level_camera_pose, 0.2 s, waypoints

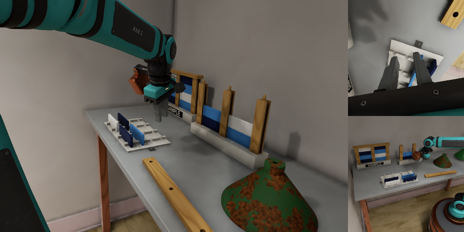R -31 233 743, 5 96 27, -52 25 -81, 26. Base. Camera 371, 1 30 95, 100 -5 0
R492558436505596527448525419026 B500500500

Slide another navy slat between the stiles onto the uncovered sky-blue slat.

R474564443486592535424513436026
